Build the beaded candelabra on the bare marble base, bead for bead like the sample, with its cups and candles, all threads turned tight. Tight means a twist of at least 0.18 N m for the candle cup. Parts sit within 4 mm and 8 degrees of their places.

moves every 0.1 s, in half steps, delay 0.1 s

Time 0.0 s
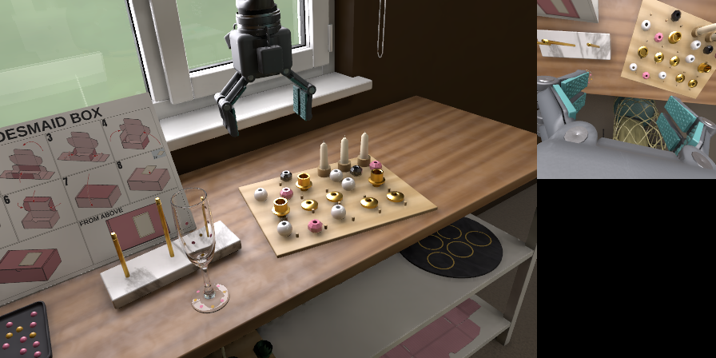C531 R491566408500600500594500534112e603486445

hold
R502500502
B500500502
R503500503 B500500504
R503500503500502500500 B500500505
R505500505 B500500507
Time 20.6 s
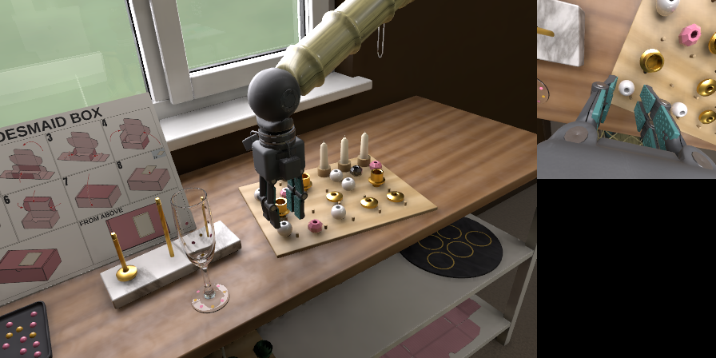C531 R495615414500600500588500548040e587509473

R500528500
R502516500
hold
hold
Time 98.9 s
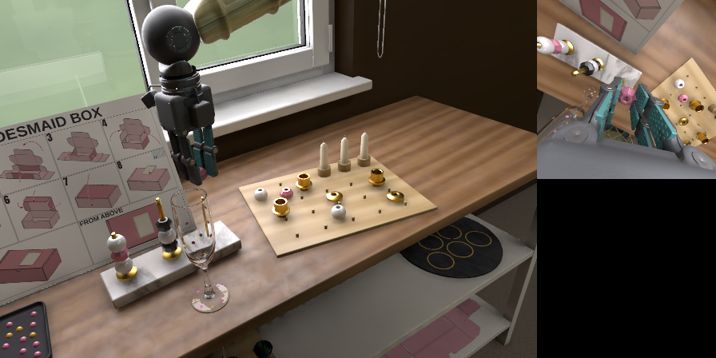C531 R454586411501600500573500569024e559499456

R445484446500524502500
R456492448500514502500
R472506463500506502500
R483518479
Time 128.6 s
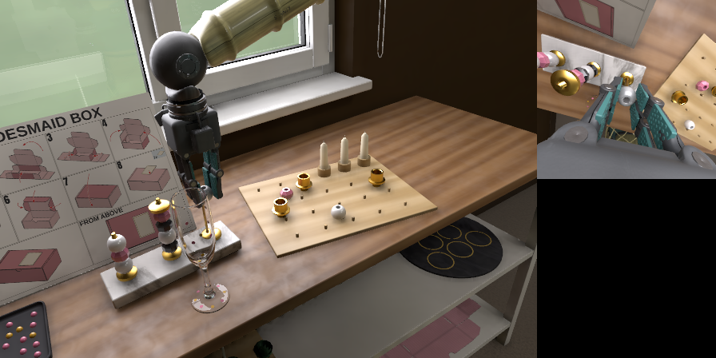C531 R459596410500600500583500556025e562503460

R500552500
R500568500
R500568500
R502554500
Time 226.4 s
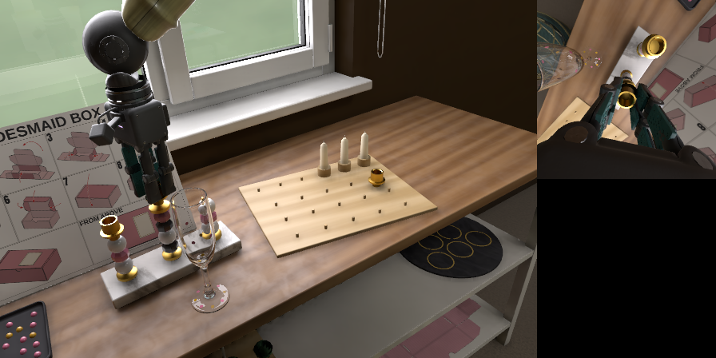C531 R442586398500600500425500566024e540462416

R498496500500498500512
hold
hold
hold
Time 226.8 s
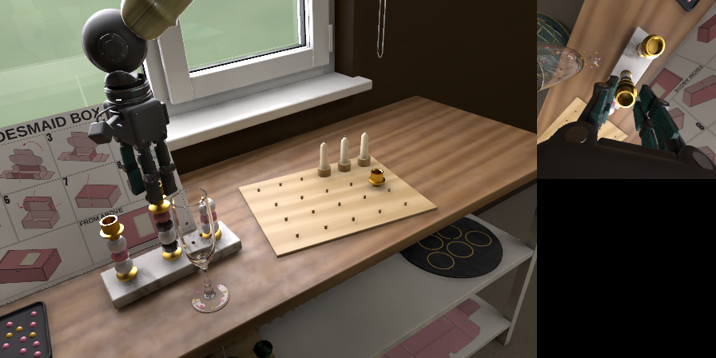C531 R442586398500600500424500565036e540462416

R500500500502494500500
R502500498500456500500e503508516
R502500498500416500500
R502500502500400500500
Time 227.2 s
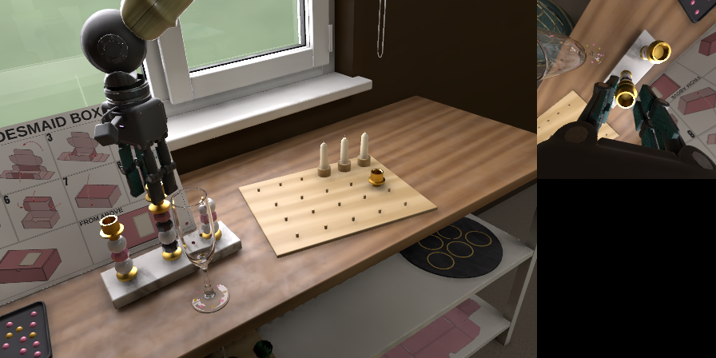C531 R442586398500600500407500538036e541464420

R502502500500394500500
R500500500500394500500
R500500498500396500500
R500502498500396500500
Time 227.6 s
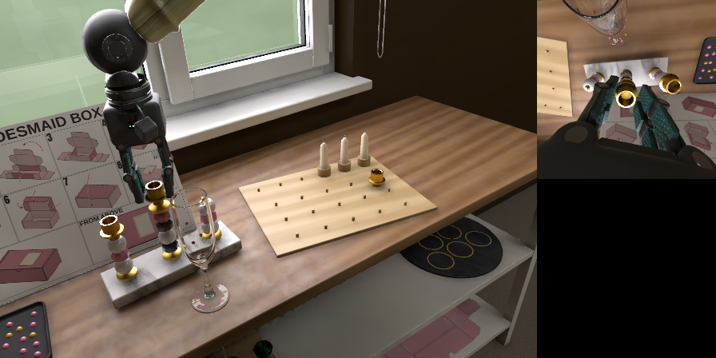C531 R442585398500600500405500469036e543471428

R500502500500396500500
R500500500500396498500
R500500500500394498500
R500502498498394500500e507532525
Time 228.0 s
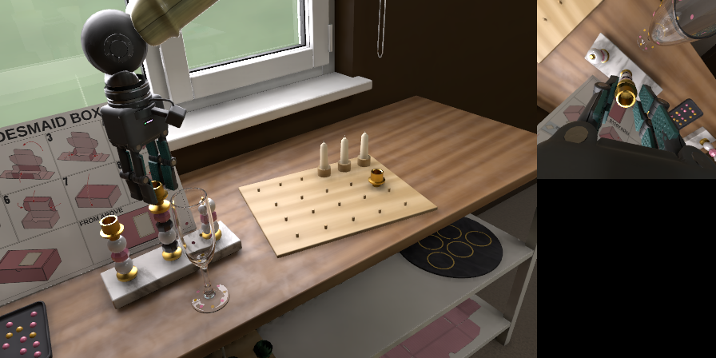C531 R442586398500600500456500410036e544480436

R502502498498396500500
R502498498500396500500
R500500500500396500500
R500500500500396500500
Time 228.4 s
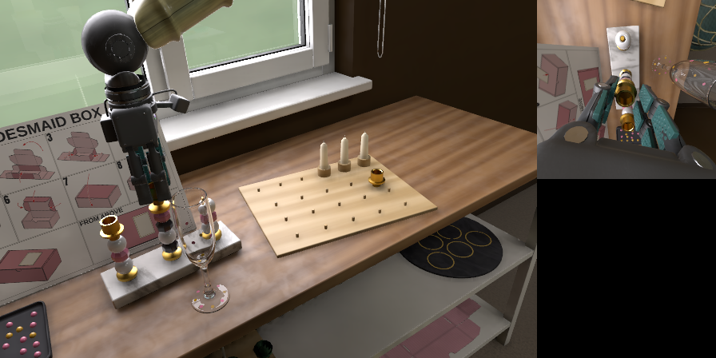C531 R442585398500600500533500406036e546487441

R500502498500396500500
R500500498500396500500
R500500500500396500500
R500500500500394500500
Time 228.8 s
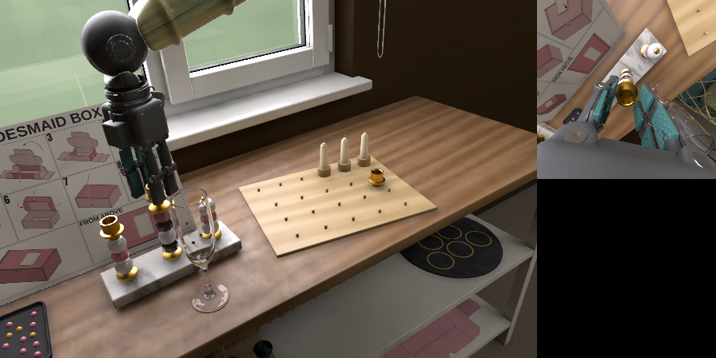C531 R442586398500600500594500467036e547496446

R500502500500394500500
R502500498500394500500
R500500498500396500500
R500500500500396498500
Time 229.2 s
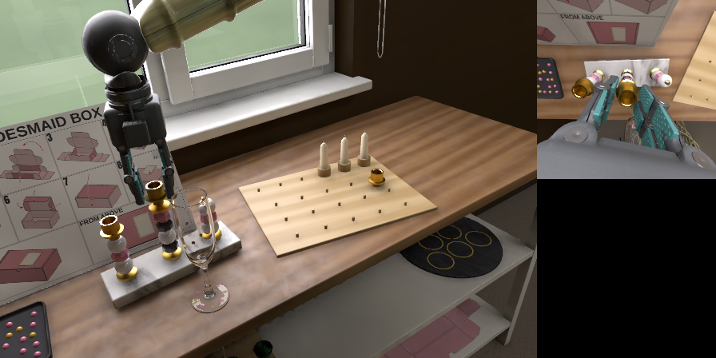C531 R442586398500600500590500545036e547502449

R500500500500396498500
R500500498500398500500
R500498498498400500500
R500500500500400500500
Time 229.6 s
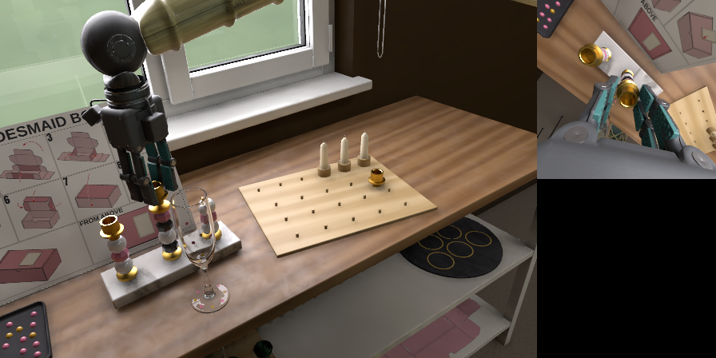C531 R442585398500600500541500591036e547505450

R500502500500402500500
R500500500500434500500
R500500500500474500500
hold
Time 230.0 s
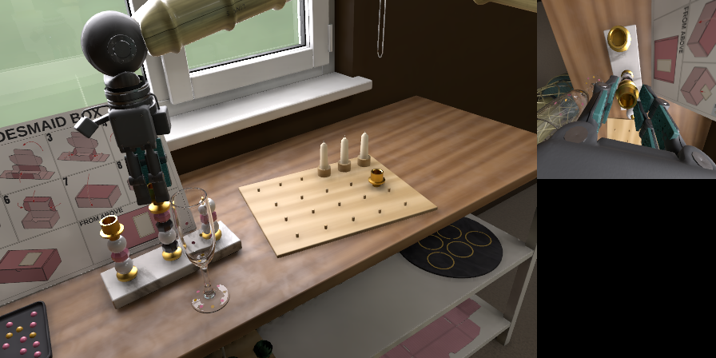C531 R442586398500600500485500599036e547509451

R500500498500500500475
hold
hold
hold
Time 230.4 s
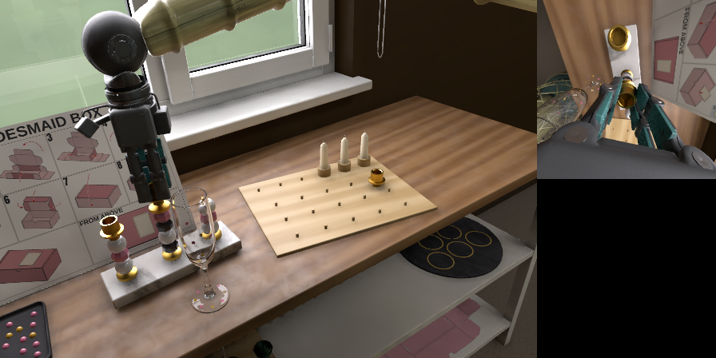C531 R442586398500600500484500599024e547509451

R501498496500504500500
R501498496500536500500
R499498496500578500500
R499498496500600500500
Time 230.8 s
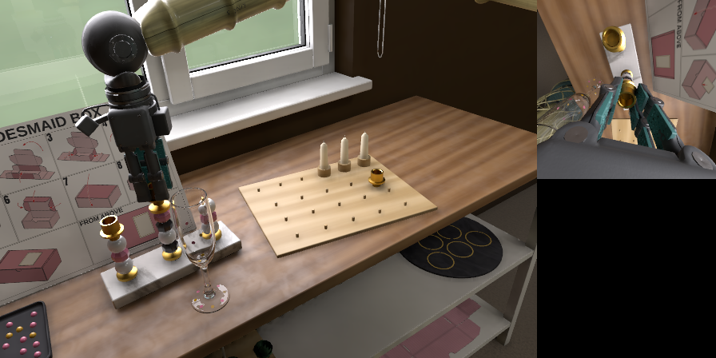C531 R442586398500600500503500600024e548508451

R499498496500604500500
R499498496500606500500
R499498496500606500500
R501498496502606500500
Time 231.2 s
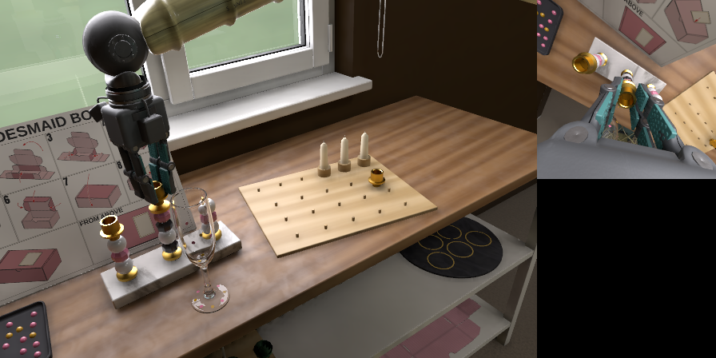C531 R442586398500600500573500568024e547504450

R499498496502606500500
R499498496500608500500
R499498496500606498500
R499498496500606498500
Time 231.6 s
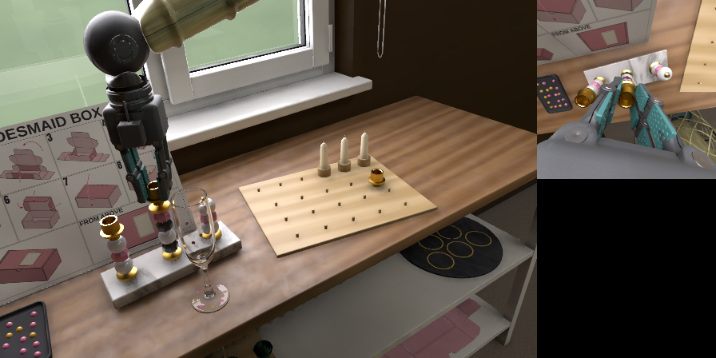C531 R442586398500600500600500496024e547499448

R499498496502606498500
R499496496500606498500
R499496496500606500500
R499496496500606500500
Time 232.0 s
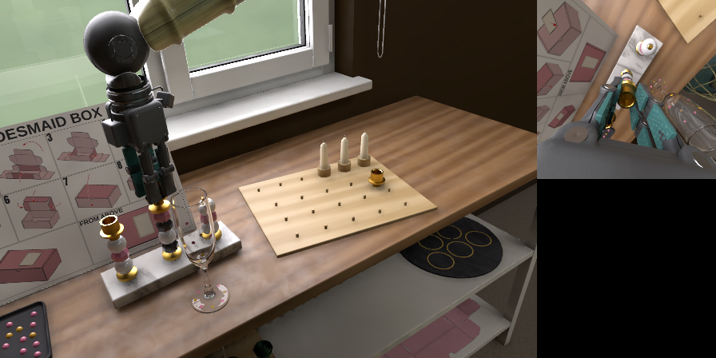C531 R442586398500600500567500426024e547493445

R499496496500606500500
R499496496500604500500
R499496496500604500500
R499496496500588500500
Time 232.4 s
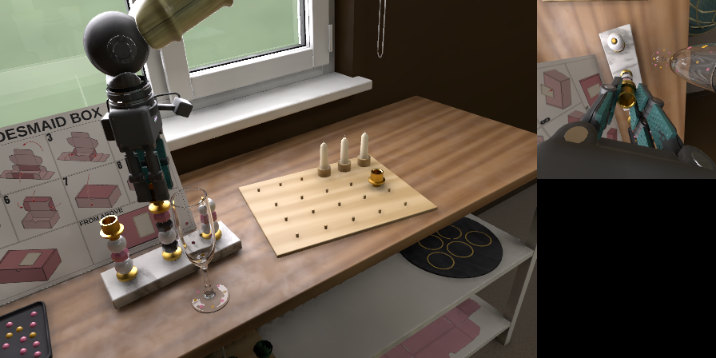C531 R442586398500600500494500400024e546486441

R500496498500568500500
R498496498500558500500
R498496498500554500500
R498496498500552500500
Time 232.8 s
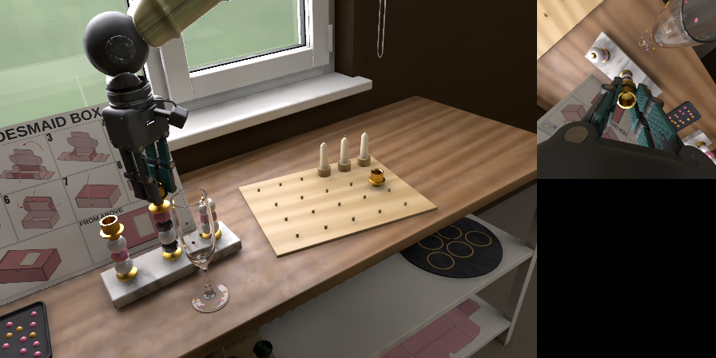C531 R442586398500600500446500416024e545481437

R498496498500554500500
R498494498500554500500
R498494498500554500500
R498494498500554500500e495474477
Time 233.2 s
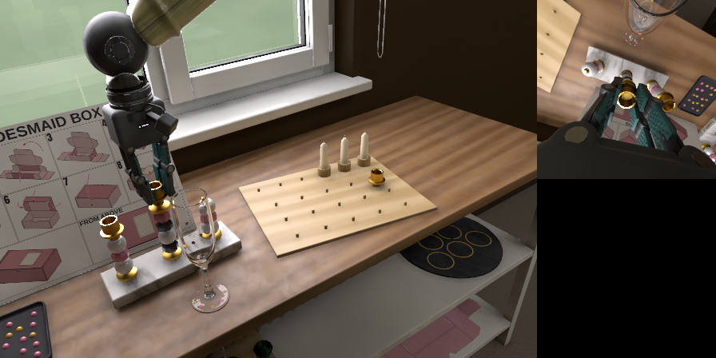C531 R442586398500600500418500443024e544477434

R498494498500554500500
R500500498500500500500
hold
hold
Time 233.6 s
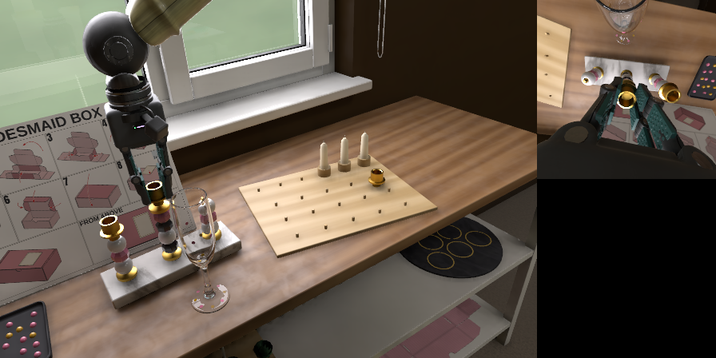C531 R442586398500600500410500457024e543475432

hold
hold
R500500500500500500500
R500500500500518500500
R500500500500534500500
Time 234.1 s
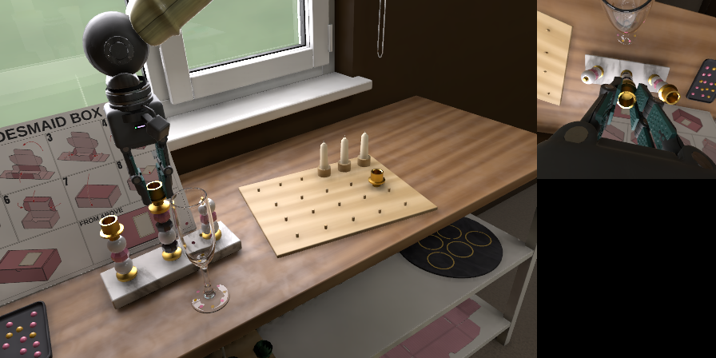C531 R442586398500600500410500457024e543475432

R500500500500526500500
R500500500500512500500
hold
hold
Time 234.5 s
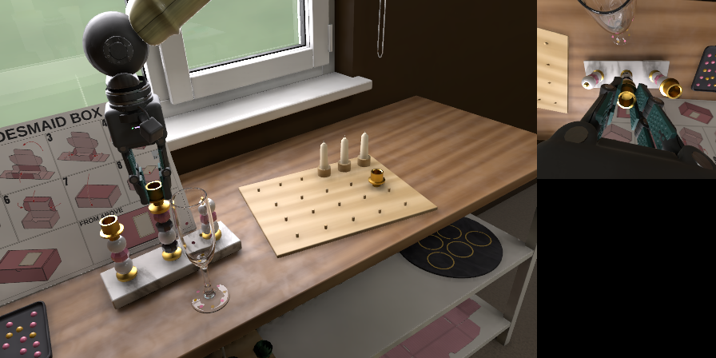C531 R442586398500600500405500470024e543473430

R500500500500504500516
hold
hold
hold
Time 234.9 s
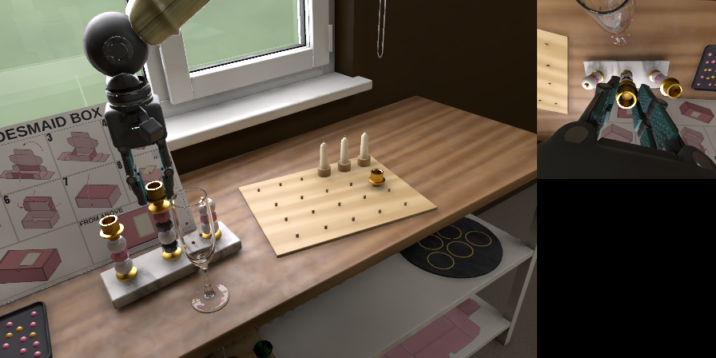C531 R442586398500600500404500472040e543473430

hold
hold
R500474498
R502450500
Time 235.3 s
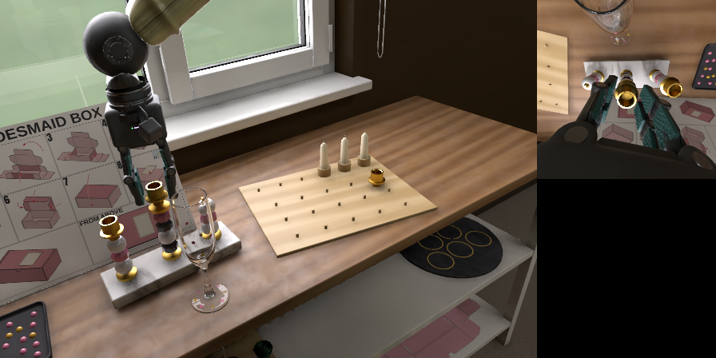C531 R442586398500600500404500472040e543473430

R509434504500498500500
R521438510500496500500
R540462522500486500500
R558490530500472500500
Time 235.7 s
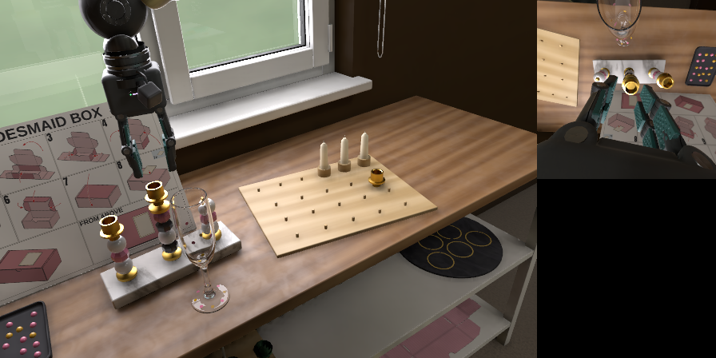C531 R445573399500600500405500470040e548467431

R567512537500466500500
R570524538500464498500
R570528538500462498500
R570528538500462500500
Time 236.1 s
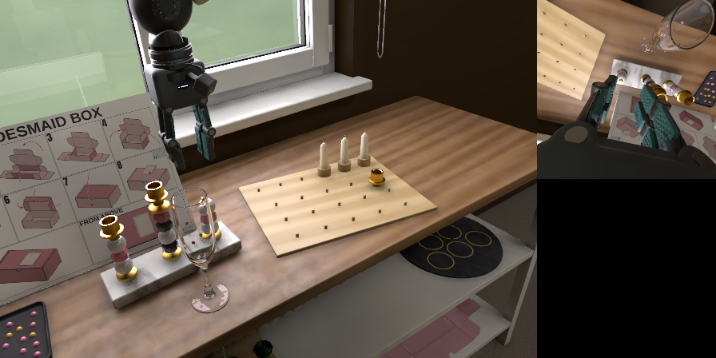C531 R460576407500600500416500446040e560466441

R572528538500462500500
R571528536500464498500
R571528536500464498500
R569528536500464500500
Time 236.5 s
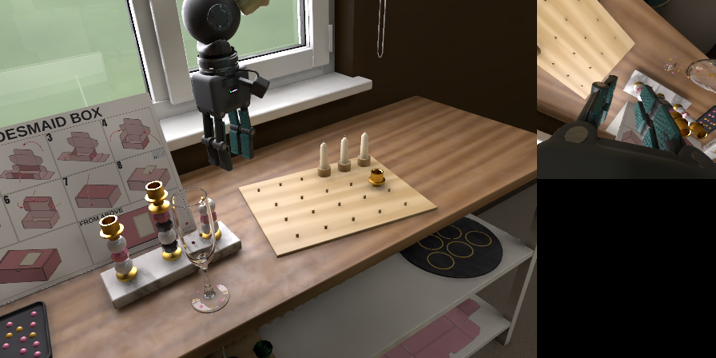C531 R477583416500600500437500422040e577470454

R572528538500464500500
R572528540500462498500
R570526538500462498500
R569528536500464498500
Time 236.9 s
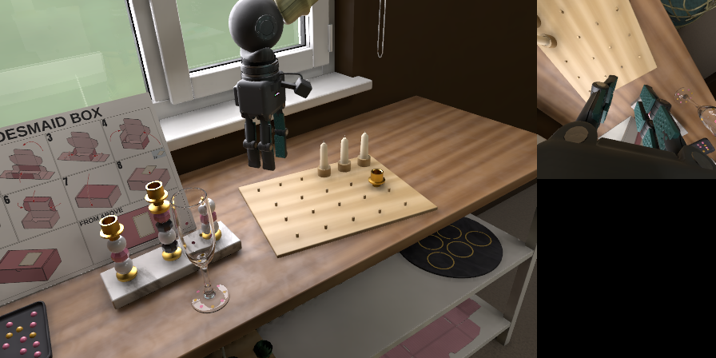C531 R493589425500600500462500407040e592475463

R571528536500464500500
R571528536500464500500
R572528538500462500500
R570528538500464498500
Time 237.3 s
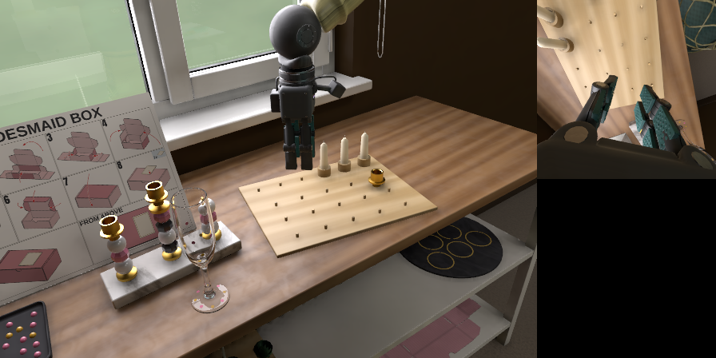C531 R509596433499600500490500401040e608480469

R571528536502464498500
R571528536502464500500
R571526536500462500500
R570526538500462498500
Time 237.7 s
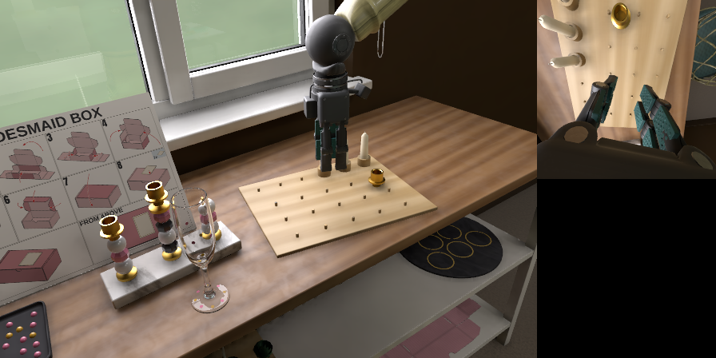C531 R522601440499600500514500401040e620485472

R570528538500464498500
R570528538500466500500
R572530538500478500500
R571532536502492500500
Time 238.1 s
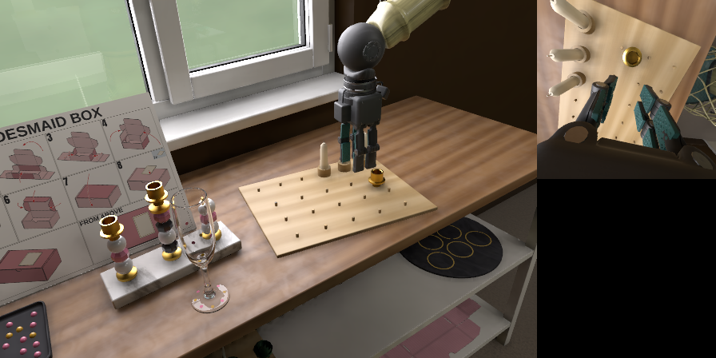C531 R538607449499600500540500408040e638491475

R553532527
R532526516e531524501
R513514505500500498500
hold
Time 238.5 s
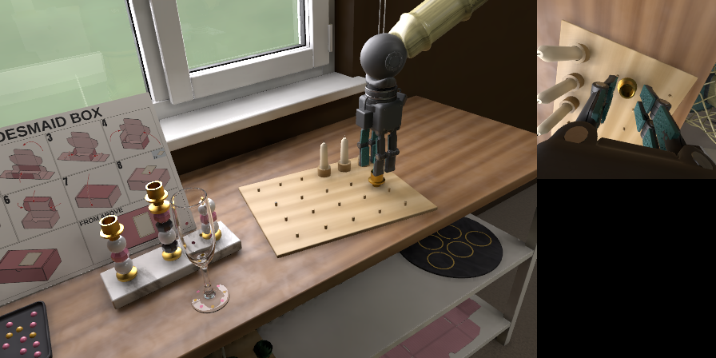C531 R548614454500600500541500409040e651498475

hold
R500500498
R500500500
hold
hold
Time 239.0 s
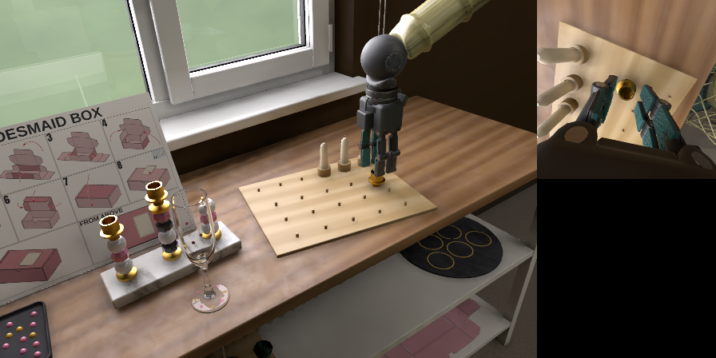C531 R548614454500600500541500409040e651498475

hold
R500512498
R498524498
R498526498
R500518498
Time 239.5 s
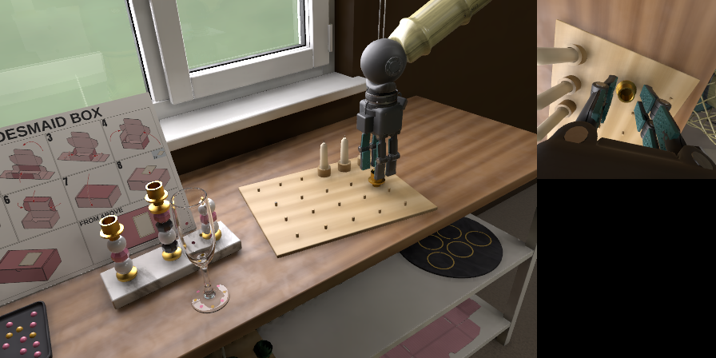C531 R548617454500600500541500409040e650499475

R502510498
hold
hold
R500498500500500500471
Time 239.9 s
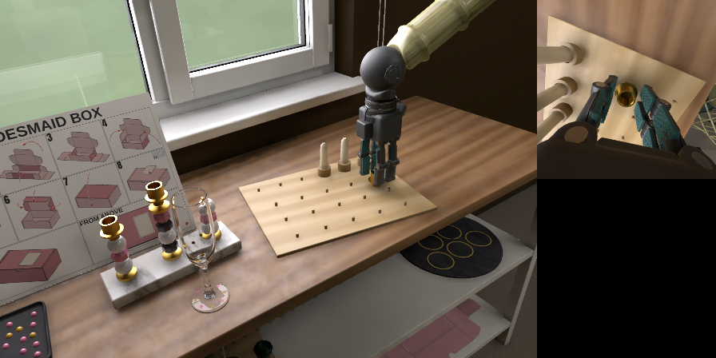C531 R548619454500600500541500409040e648500476

hold
hold
hold
hold
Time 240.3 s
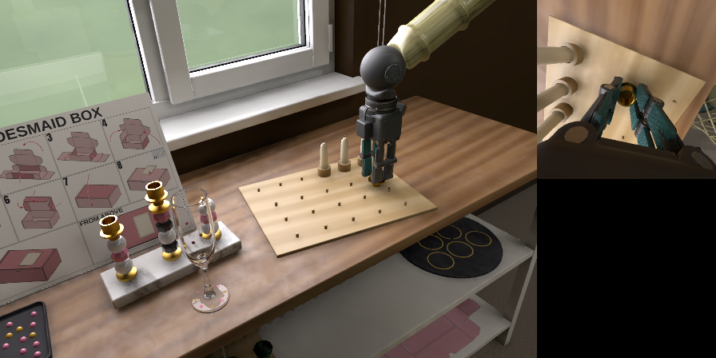C531 R548619454500600500541500409024e649500476

hold
R493480497
R486460493
R470454484500494500500
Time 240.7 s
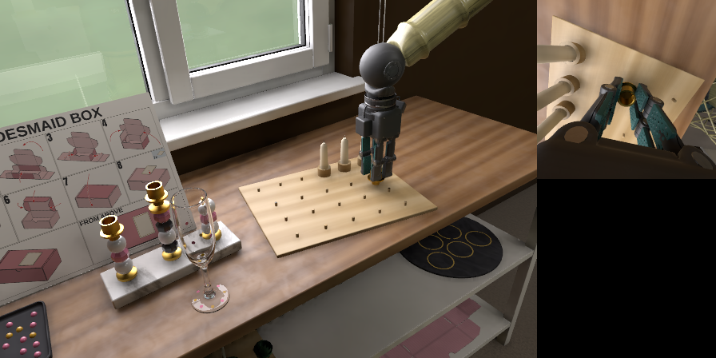C531 R547615453500600500541500409024e649498475

R452460476500488500500
R443470472500478500500
R443478472500468500500
R445480471500464500500
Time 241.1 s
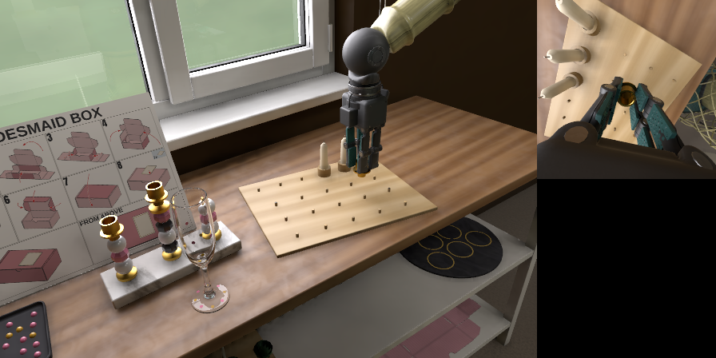C531 R537609449500600500552500415024e640493475

R445480471500464502500
R443480472500464502500
R443480472500462500500
R445482471500462500500e444498496
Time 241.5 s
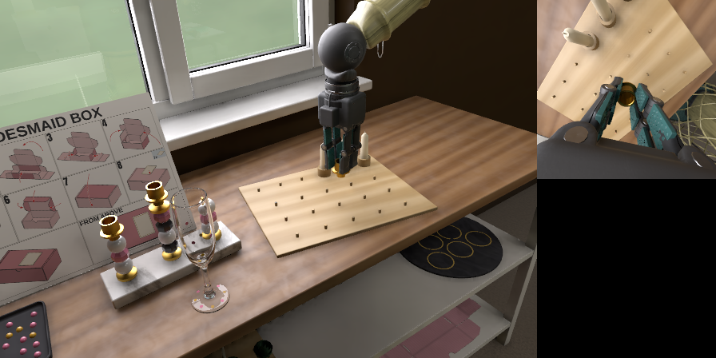C531 R525604443500600500574500433024e627489474

R445480471500464500500e448498495
R445480471498464500500e447494493
R443480472498464500500
R443482472500464502500
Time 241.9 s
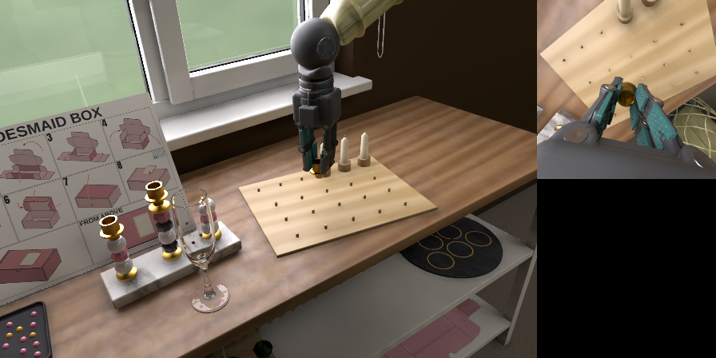C531 R513600436501600500590499456024e614488473

R443480472500464502500
R445482473500464500500
R445480473500464500500
R445480471500462502500
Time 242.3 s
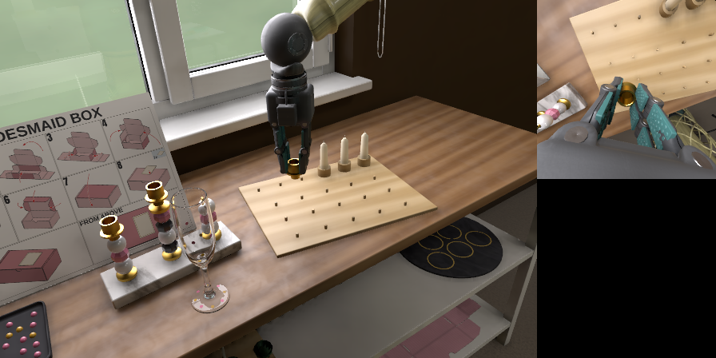C531 R499596430501600500599499486024e599486470

R444480469500462502500
R445482471500464500500
R443482472500464500500
R443480472498464500500
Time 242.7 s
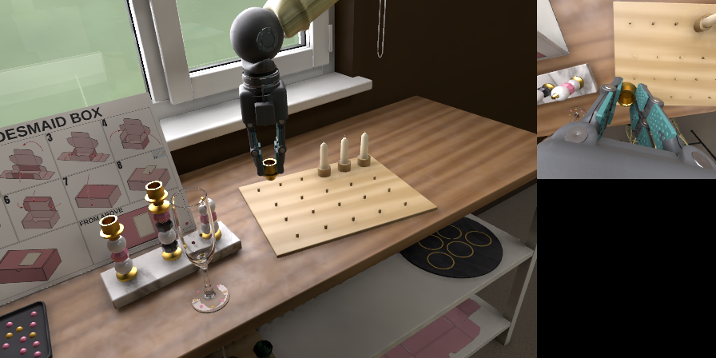C531 R488592424500600500599500511024e590486467

R445480471498464500500
R445480471500462502500
R445482473500464502500
R443482472500464502500
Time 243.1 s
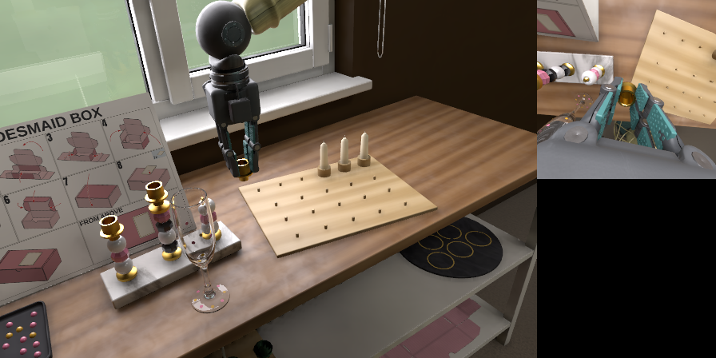C531 R474587418500600500591500541024e577487462

R445484471500466500500
R445492471500478500500
R447504473
R461520482500498502500
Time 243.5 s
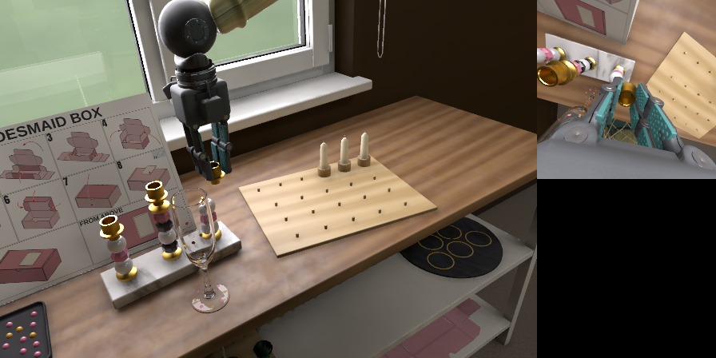C531 R463585412500600500583500556024e568489459

R481530490
R495522497
hold
hold
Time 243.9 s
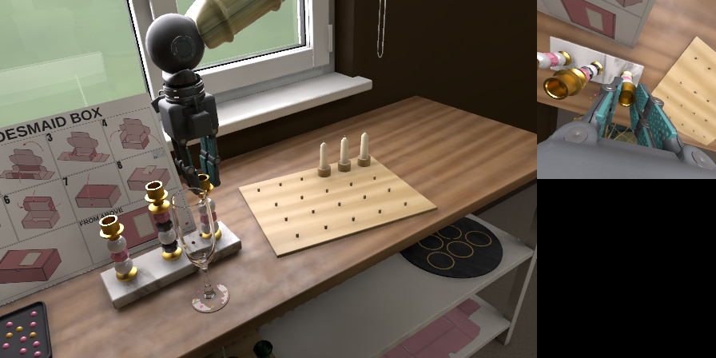C531 R459590410500600500583500557024e562492456

hold
hold
hold
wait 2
R500500498
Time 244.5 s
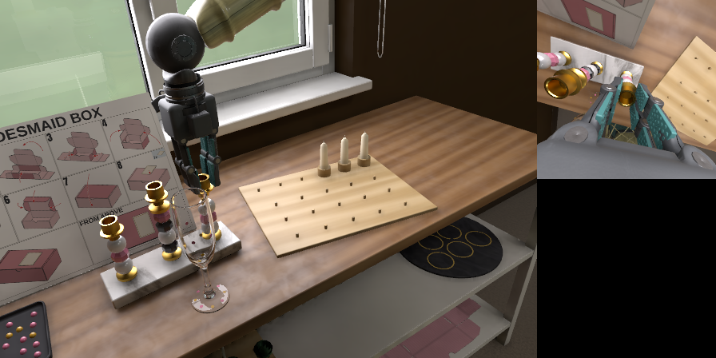C531 R459590410500600500583500556024e562492456

R502504498
R502508498
R500508498
R500506500
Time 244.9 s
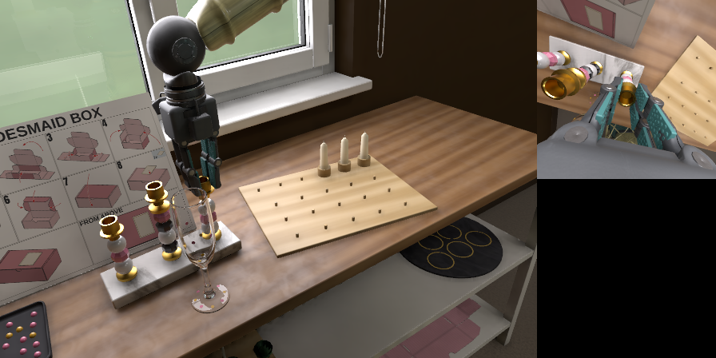C531 R459591410500600500583500556024e562492456

R500506500
R500506500
R500506500
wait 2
R500506500500542500500
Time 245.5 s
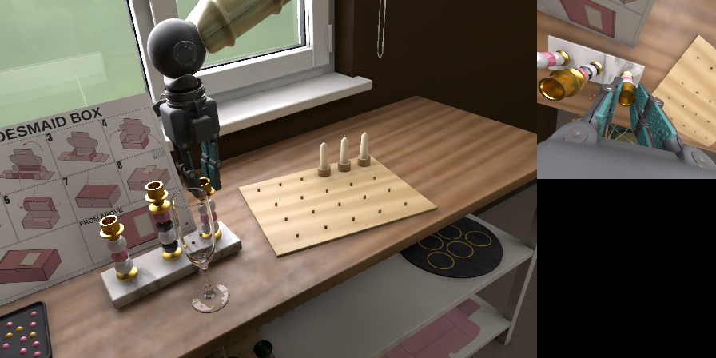C531 R459592410500600500583500556024e562493456

R500504500500586500500
R500504500500602500500
R500502500500606500500
R500502500500608500500
